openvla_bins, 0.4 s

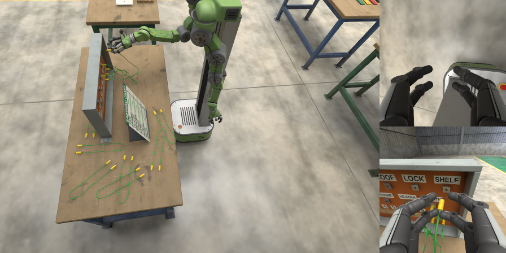R -544 -545 1407, -93 35 5, -29 -84 45, 21, tips 18 -19 146, 18 18 146, -18 0 137, -18 -16 146. L 232 -50 1827, 21 54 81, -97 22 10, 40, tips 18 28 147, 18 -28 147, -18 -28 147, -18 28 147. Base. Camera 2112, 8 -49 -87

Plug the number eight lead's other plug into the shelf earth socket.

120 127 128 129 133 123 43 128 128 128 128 128 128 128 128 128 128 128 128 128 128 128 128 128 128 82 128 128 128 128 128 128 128 128 128 128 128 128 128 128 128
